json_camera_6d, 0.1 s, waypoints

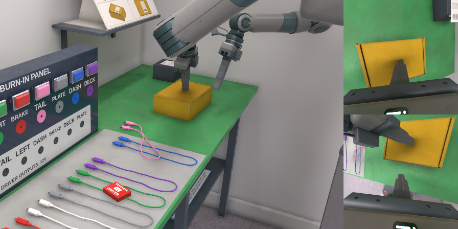R 174 -109 1533, -34 93 11, 36 2 93, 0. L 55 -111 1594, 0 71 71, 41 -65 64, 0. Base. Camera 629, 7 -91 -40
{"right": {"position": [0.174, -0.109, 1.533], "rotation": [-0.868, -0.361, 0.341, 0.358, 0.020, 0.934], "gripper": 0.000}, "left": {"position": [0.055, -0.111, 1.594], "rotation": [-0.913, -0.286, 0.291, 0.408, -0.647, 0.644], "gripper": 0.000}, "base": [0.000, 0.000, 0.000]}

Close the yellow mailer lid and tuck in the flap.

{"right": {"position": [0.174, -0.109, 1.532], "rotation": [-0.871, -0.351, 0.343, 0.358, 0.024, 0.934], "gripper": 0.000}, "left": {"position": [0.054, -0.106, 1.595], "rotation": [-0.911, -0.299, 0.284, 0.412, -0.648, 0.641], "gripper": 0.001}, "base": [0.000, 0.001, 0.000]}
